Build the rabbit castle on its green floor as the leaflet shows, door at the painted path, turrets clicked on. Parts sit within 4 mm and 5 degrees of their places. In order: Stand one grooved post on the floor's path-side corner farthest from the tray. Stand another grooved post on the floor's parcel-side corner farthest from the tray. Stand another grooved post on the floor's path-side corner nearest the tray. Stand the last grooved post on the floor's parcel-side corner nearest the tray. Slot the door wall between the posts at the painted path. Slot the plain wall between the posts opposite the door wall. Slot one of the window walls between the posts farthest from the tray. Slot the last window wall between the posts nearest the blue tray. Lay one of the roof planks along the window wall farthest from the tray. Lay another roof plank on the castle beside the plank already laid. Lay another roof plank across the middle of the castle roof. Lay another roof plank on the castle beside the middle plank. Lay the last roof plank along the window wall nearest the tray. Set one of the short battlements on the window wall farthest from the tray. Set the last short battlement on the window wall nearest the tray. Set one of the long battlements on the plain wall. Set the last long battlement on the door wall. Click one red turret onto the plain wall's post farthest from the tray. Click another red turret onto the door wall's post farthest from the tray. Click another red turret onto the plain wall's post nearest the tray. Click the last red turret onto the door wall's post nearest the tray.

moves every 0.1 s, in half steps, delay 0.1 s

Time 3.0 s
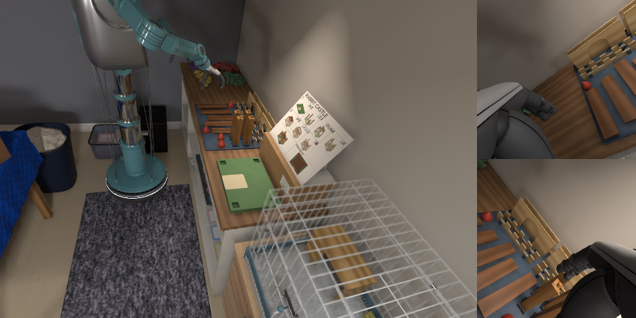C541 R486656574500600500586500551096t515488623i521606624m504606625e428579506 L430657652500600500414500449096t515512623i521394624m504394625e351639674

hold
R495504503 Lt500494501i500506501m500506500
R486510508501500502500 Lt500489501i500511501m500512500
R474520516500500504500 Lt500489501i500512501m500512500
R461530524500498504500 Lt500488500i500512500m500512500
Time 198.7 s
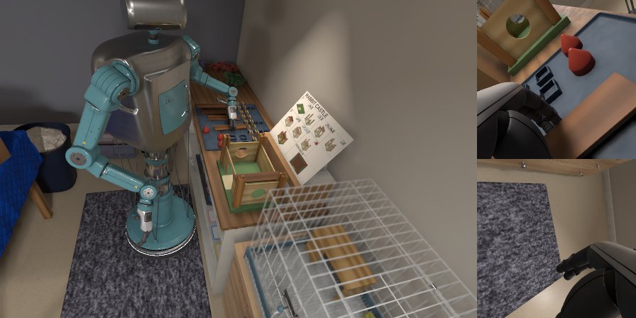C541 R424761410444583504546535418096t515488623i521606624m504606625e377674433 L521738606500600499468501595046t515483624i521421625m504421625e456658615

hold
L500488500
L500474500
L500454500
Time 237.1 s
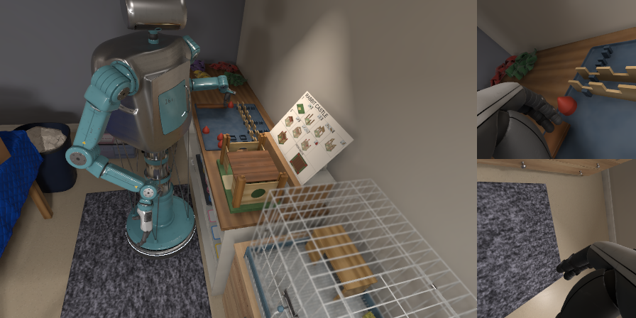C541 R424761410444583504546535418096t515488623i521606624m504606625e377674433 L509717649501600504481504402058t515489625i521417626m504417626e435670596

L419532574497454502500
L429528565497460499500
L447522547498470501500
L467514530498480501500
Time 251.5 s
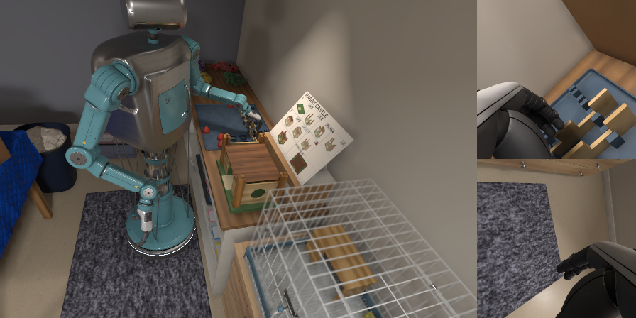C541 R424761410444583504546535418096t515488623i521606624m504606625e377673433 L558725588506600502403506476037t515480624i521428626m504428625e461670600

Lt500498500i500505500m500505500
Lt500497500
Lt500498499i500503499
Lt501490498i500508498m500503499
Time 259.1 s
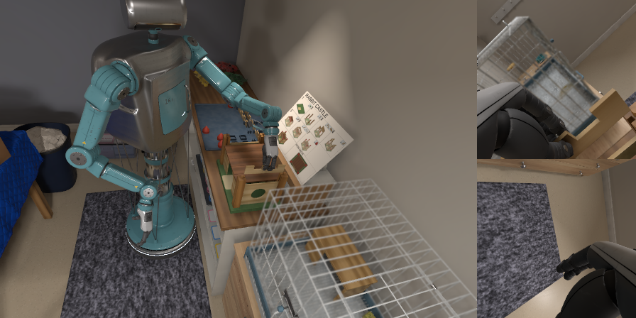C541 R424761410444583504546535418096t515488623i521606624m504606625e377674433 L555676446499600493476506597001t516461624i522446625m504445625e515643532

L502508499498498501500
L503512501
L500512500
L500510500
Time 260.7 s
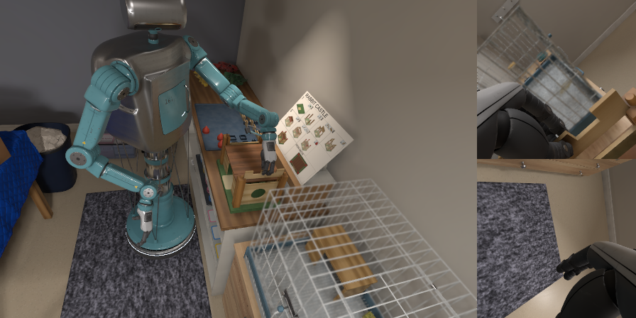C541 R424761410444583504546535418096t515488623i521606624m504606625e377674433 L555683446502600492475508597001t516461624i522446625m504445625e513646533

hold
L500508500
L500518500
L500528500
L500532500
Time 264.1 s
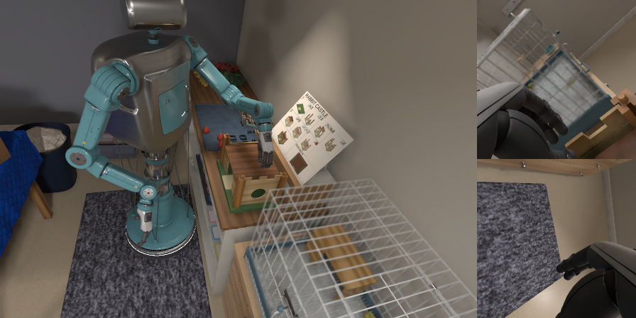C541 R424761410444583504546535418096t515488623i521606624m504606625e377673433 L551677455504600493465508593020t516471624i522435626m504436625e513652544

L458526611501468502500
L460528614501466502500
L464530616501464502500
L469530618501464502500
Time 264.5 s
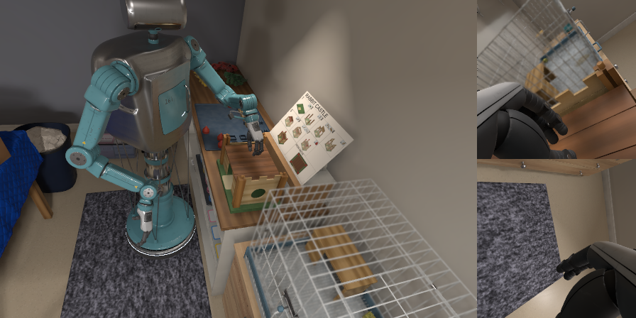C541 R424761410444583504546535418096t515488623i521606624m504606625e377673433 L542682479505600494444508582020t516471624i522435626m504436625e505662566

L477530620501464502500
L485530620501464502500e445498602
L492532620501462502500
L498532619503462501500
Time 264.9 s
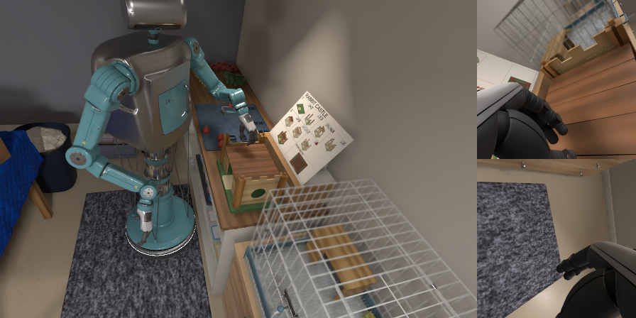C541 R424761410444583504546535418096t515488623i521606624m504606625e377673433 L537688504506600495424508564020t516471624i522435626m504436625e493665588

L507534618503464501500
L515538615502464499500
L523544613500464500500
L529548609501466502500
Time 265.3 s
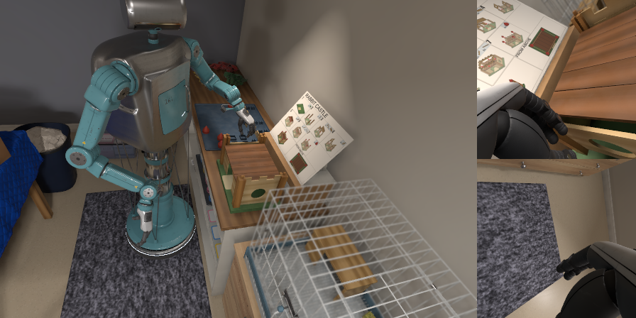C541 R424761410444583504546535418096t515488623i521606624m504606625e377673433 L539695530507600497409508541020t516471624i522435626m504436625e481660606

L537550606503466501500
L542552603502466499500
L547552603502466499500
L550552601500468500500e490496506
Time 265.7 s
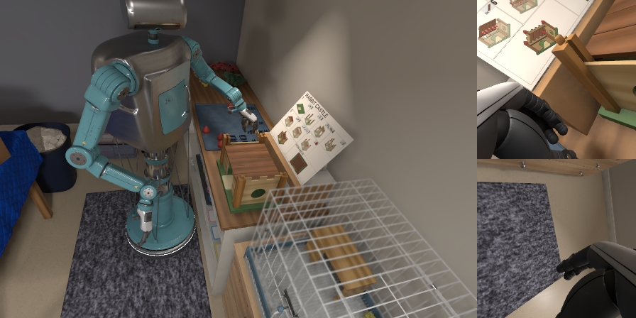C541 R424761410444583504546535418096t515488623i521606624m504606625e377673433 L546706553507600499402507517020t516471624i522435626m504436625e472656614

L554550598500468500500e500502500
L557550596502468499500e508510490
L556548590502470499500
L552542581502472499500
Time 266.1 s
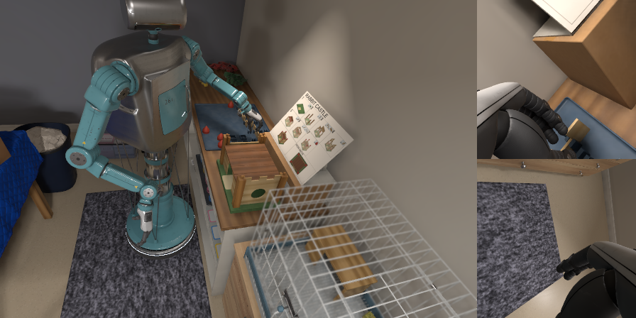C541 R424761410444583504546535418096t515488623i521606624m504606625e377674433 L558717575506600501401507492020t516471624i522435626m504436625e472656615

L541532562500478500500
L528522542500486500500
L516512523502492499500
L507506507
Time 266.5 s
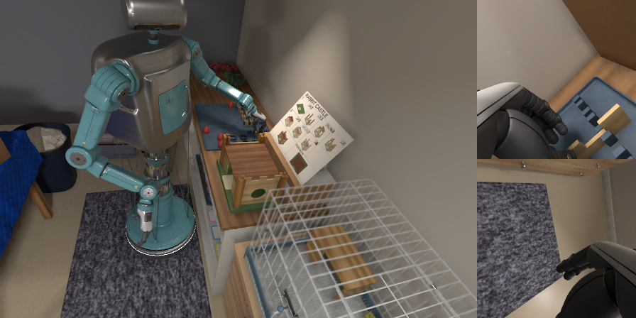C541 R424761410444583504546535418096t515488623i521606624m504606625e377674433 L567724589506600502403506476020t516471624i522435626m504436625e475659611

hold
L500500500
hold
L500504500
L499510498
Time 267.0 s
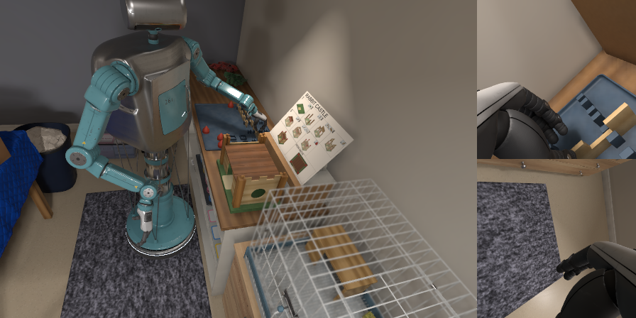C541 R424761410444583504546535418096t515488623i521606624m504606625e377674433 L568725590506600502403507475020t516471624i522435626m504436625e476659610

L499520498
L500532500499500498500
L500534500
L499526498
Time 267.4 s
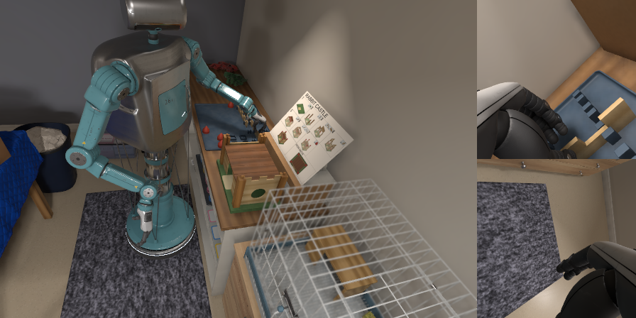C541 R424761410444583504546535418096t515488623i521606624m504606625e377674433 L568729590507600502403507475020t516471624i522435626m504436625e475661608

L502514499
hold
L500502500
hold
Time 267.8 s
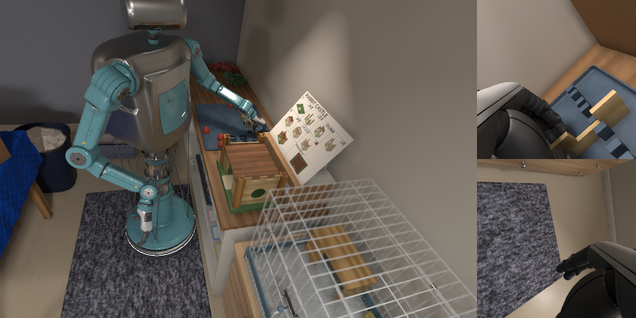C541 R424761410444583504546535418096t515488623i521606624m504606625e377674433 L568733590507600502403507475020t516471624i522435626m504436625e476663606

hold
Lt500495500i499506500m500505500
hold
Li500506500m500505500
Lt499496500i500507499m500505500
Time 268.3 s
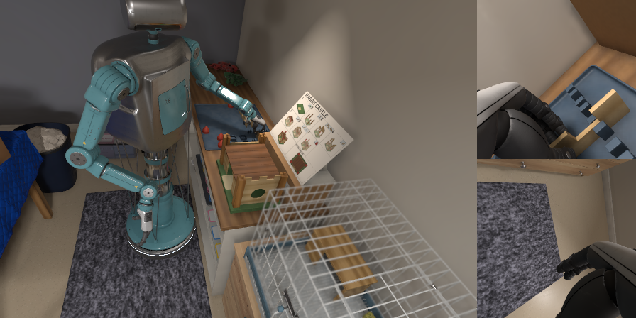C541 R424761410444583504546535418096t515488623i521606624m504606625e377674433 L568733590507600502403507475012t516467624i521440626m504440625e476663606

Lt499496500i500506500m500505500
Li500506500m500505500
Lt500496500i500500499m500505500
Lt500499500i500503499m500501500
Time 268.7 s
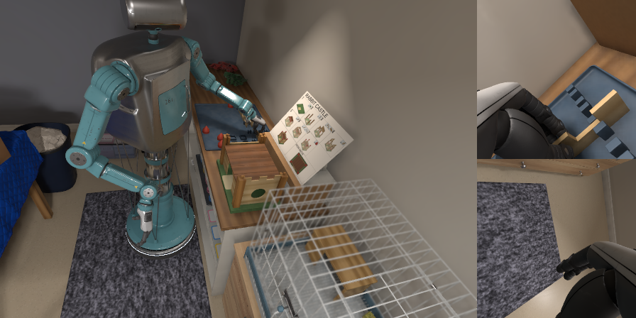C541 R424761410444583504546535418096t515488623i521606624m504606625e377674433 L568733590507600502403507475004t515464625i521445626m504445626e476663606

Lt501492497i499507497m500502498
Lt502485494i499512496m500504497
Lt502481492i499514494m501507496
hold
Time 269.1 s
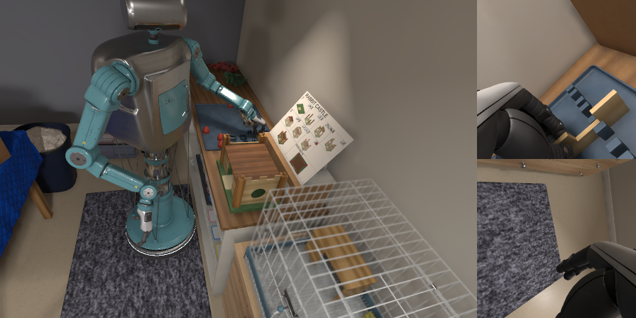C541 R424761410444583504546535418096t515488623i521606624m504606625e377674433 L568733590507600502403507475001t515462624i521446625m504445625e476663606

hold
hold
Lt503483493i499510496
hold
hold
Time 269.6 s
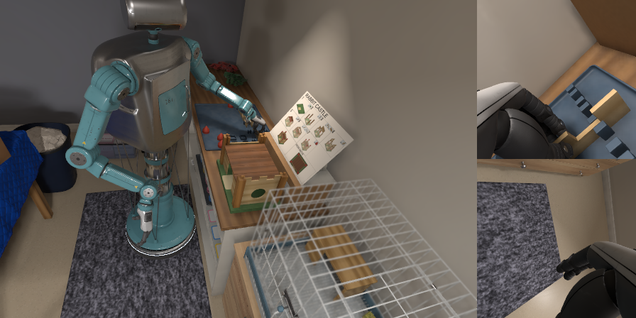C541 R424761410444583504546535418096t515488623i521606624m504606625e377674433 L568733590507600502403507475001t516462624i522446625m505446625e476663606

Li498510496
Lt502483494
Lt501483494i498509497
hold
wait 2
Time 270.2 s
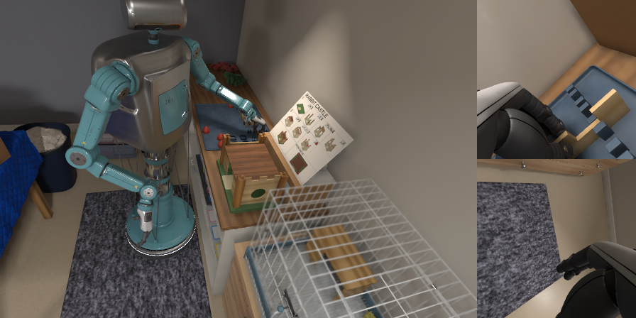C541 R424761410444583504546535418096t515488623i521606624m504606625e377674433 L568733590507600502403507475001t515461624i521446626m505445625e476663606

L500490500
L500476500
L500456500
L499440498498502501500
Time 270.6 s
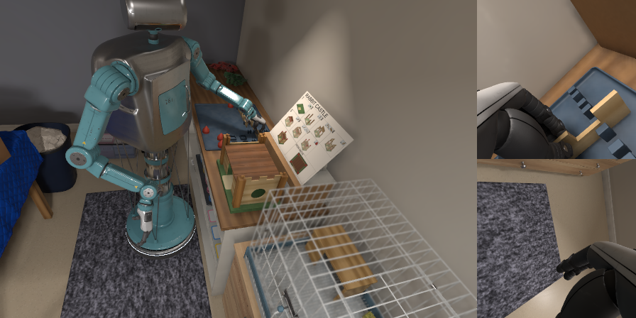C541 R424761410444583504546535418096t515488623i521606624m504606625e377674433 L568731590507600502403507475001t515461624i521446626m505445625e475662607

L495428489498508501500
L489424474500516500500e502456541
L480428456500528500500
L475434440499538503500
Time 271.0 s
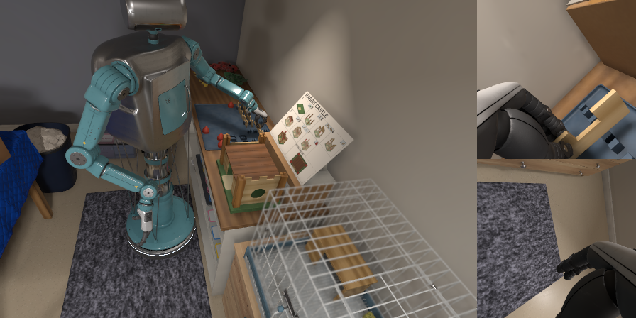C541 R424761410444583504546535418096t515488623i521606624m504606625e377674433 L567716587507600501402508481001t515461624i521445626m505445625e475655615

L469438427499546503500
L465438421498550501500
L463440417498552501500
L465440416498554501500
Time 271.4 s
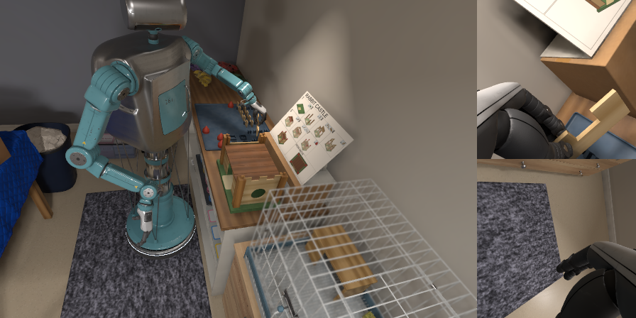C541 R424761410444583504546535418096t515488623i521606624m504606625e377674433 L560702572507600499401507513001t515461624i521445626m505445625e477644622

L465440416498554501500
L465440416497554502500
L466440415497554502500
L467438417498554501500
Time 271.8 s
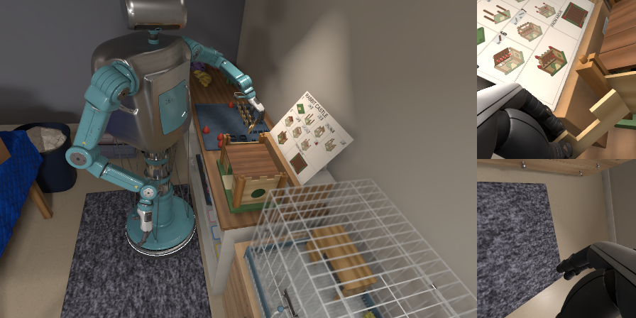C541 R424761410444583504546535418096t515488623i521606624m504606625e377674433 L552689554505600496414506550001t515461624i521445626m505445625e484633625

L467438417498552501500
L467442417497552502500
L466450415497554502500
L468464418498552501500
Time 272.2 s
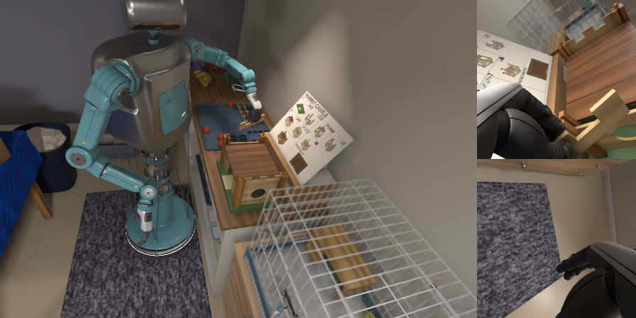C541 R424761410444583504546535418096t515488623i521606624m504606625e377674433 L544676536502600494439506579001t515461624i521445626m505445625e492633621

L472486428498544501500
L476506442498536501500
L483518461498524501500
L491522477500514500500
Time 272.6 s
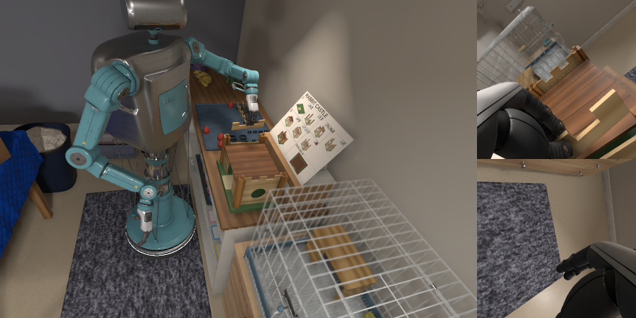C541 R424761410444583504546535418096t515488623i521606624m504606625e377674433 L538673521499600493469506595001t515461624i521445626m505445625e500641610

L496514490500506500500
hold
L500500500
hold
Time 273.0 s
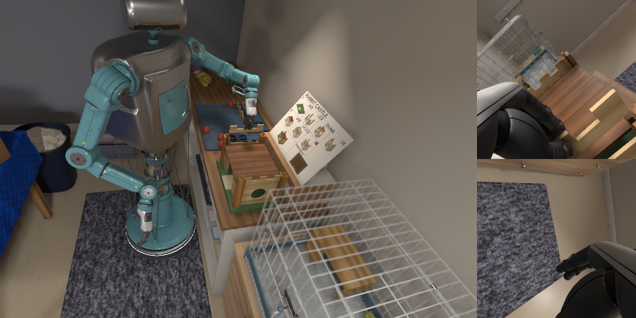C541 R424761410444583504546535418096t515488623i521606624m504606625e377674433 L537676518499600493475506597001t515461624i521445626m505445625e501644607

hold
L501502502497502502500
L501506502495502503500
L502510503493502504500
L502514503492504502500
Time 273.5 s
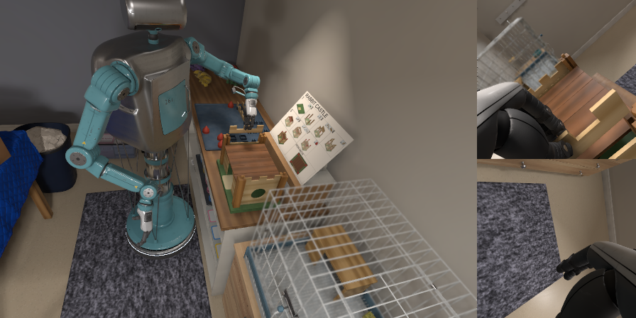C541 R424761410444583504546535418096t515488623i521606624m504606625e377674433 L537677518497599490476509597001t515461624i521445626m505445625e500644608

L501512502
L500510500
hold
hold
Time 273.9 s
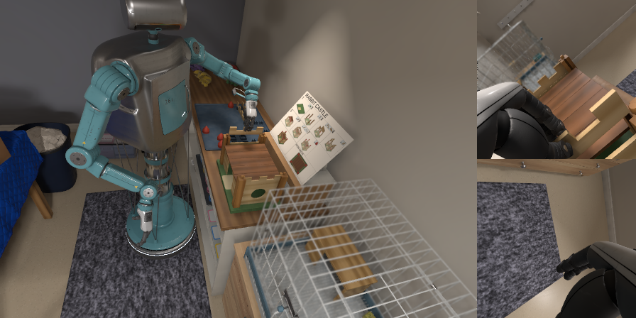C541 R424761410444583504546535418096t515488623i521606624m504606625e377674433 L537679518496599488478511597001t515461624i521445626m505445625e499645608

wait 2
L499502498498500501500
L499504498
L500508500
L503508501
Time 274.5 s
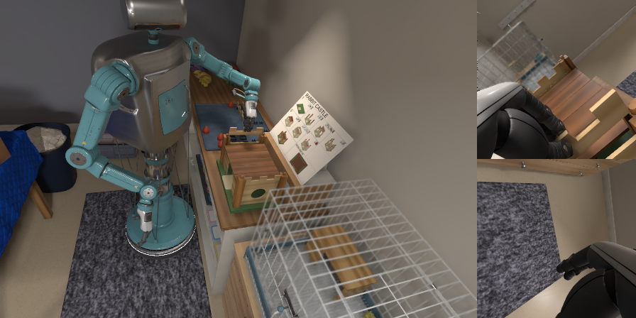C541 R424761410444583504546535418096t515488623i521606624m504606625e377674433 L537680518495599487478512597001t515461624i521445626m505445625e499645608

L506504501
L506502501
L500506500501500494500
L497508499503500493500
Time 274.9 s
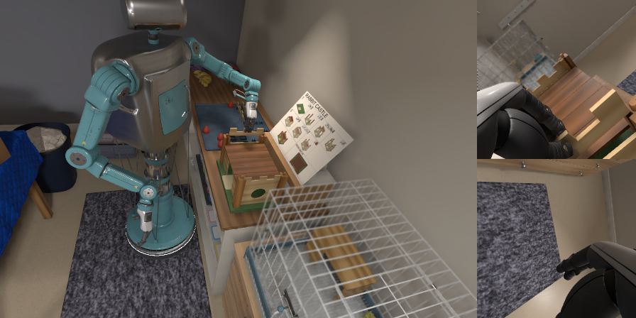C541 R424761410444583504546535418096t515488623i521606624m504606625e377674433 L538681518495599487478512597001t515461624i521445626m505445625e498645608

L496510500
L497508499
hold
hold
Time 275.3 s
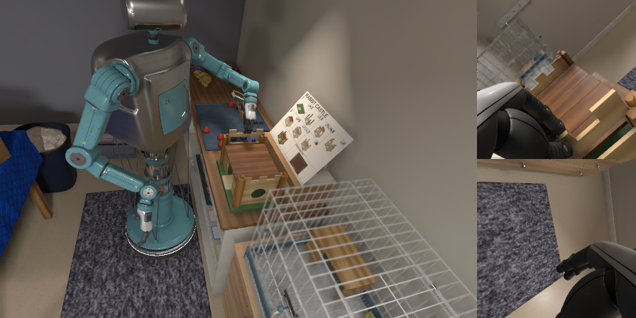C541 R424761410444583504546535418096t515488623i521606624m504606625e377674433 L537683518498599488478511597001t515461624i521445626m505445625e498646608

hold
L500508500
L500518500
L500528500
L500534500
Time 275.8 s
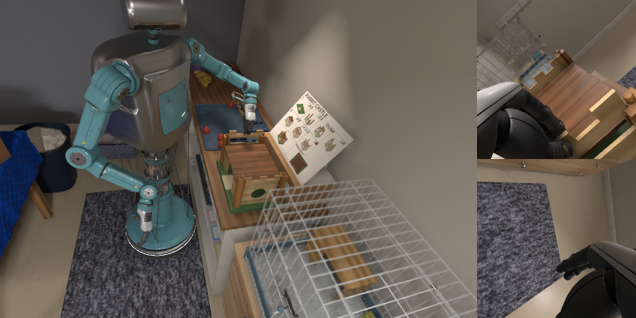C541 R424761410444583504546535418096t515488623i521606624m504606625e377674433 L537685518498599488478511597001t515461624i521445626m505445625e497646608

L500534500
L500528500
L500518500
L500510500
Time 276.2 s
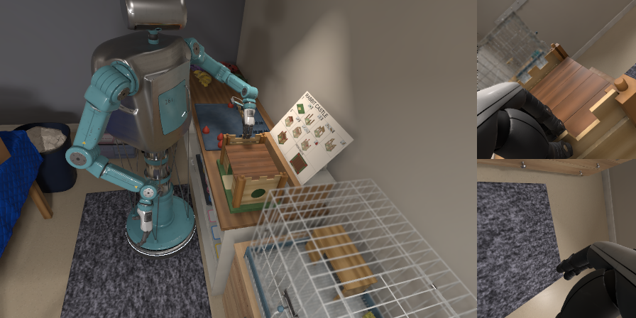C541 R424761410444583504546535418096t515488623i521606624m504606625e377674433 L537691518498599488478511597001t515461624i521445626m505445625e496649607

L500504500
hold
hold
Le492512495
Le482530485
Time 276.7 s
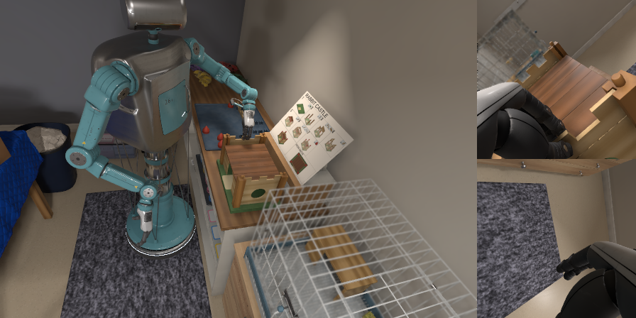C541 R424761410444583504546535418096t515488623i521606624m504606625e377674433 L537693518498599488478511597001t515461624i521445626m505445625e496649607

Le475542478
Le473546472
Le473546467
Le480534475
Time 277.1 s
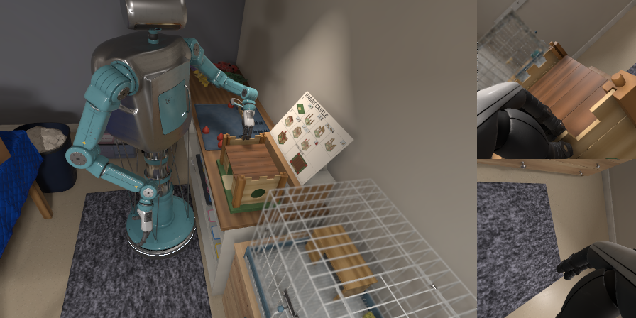C541 R424761410444583504546535418096t515488623i521606624m504606625e377674433 L537693518498599488478511597001t515461624i521445626m505445625e491657603

hold
hold
Lt502485495i499509497m500506497
Lt501493498i500504499m500503499
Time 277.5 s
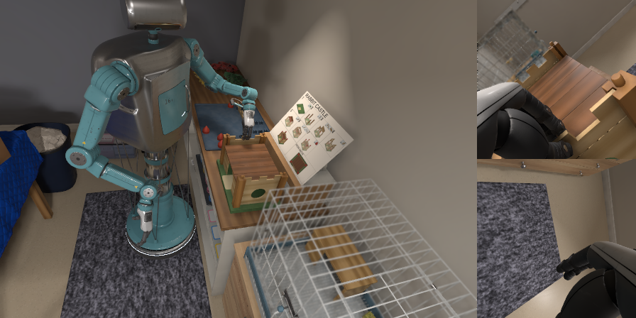C541 R424761410444583504546535418096t515488623i521606624m504606625e377674433 L537693518498599488478511597001t516461624i521445626m505445625e488661600

Lt500501500i500499500m500499500
Lt500501500
Lt500502500i500498500m500498500
Lt500502500i500498500m500498500
Lt500504500i500496500m500496500
Lt500508500i500492499m500493500
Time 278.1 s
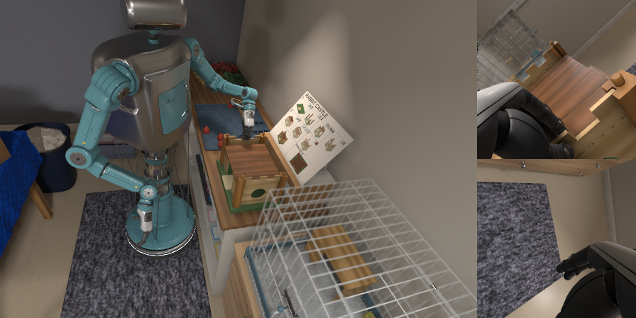C541 R424761410444583504546535418096t515488623i521606624m504606625e377674433 L537693518498599488478511597006t515464624i521443626m505443625e488661600

Lt500506500
Li500495499
Lm499498500
hold
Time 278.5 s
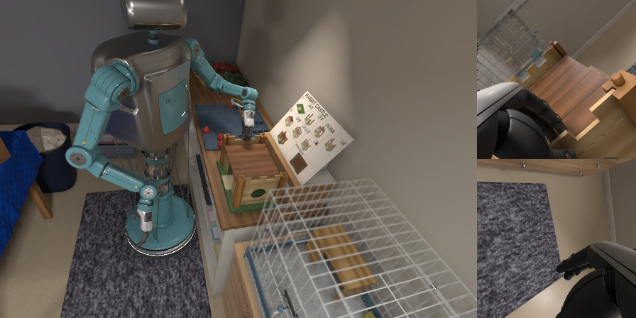C541 R424761410444583504546535418096t515488623i521606624m504606625e377674433 L537693518498599488478511597020t515470624i521435625m504436625e488661600

hold
L500492500
L500480500i500501500
L500462500
L501444502
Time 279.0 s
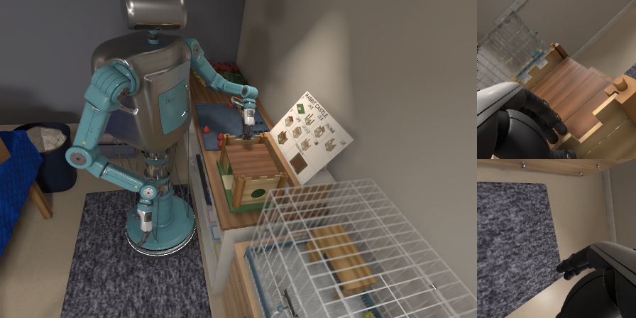C541 R424761410444583504546535418096t515488623i521606624m504606625e377674433 L537690518498599488478511597020t515470624i521436625m504436625e489661600

L499440514500496500500
L500448531500490500500
L501474558500480500500
L502500583500470500500e442480559
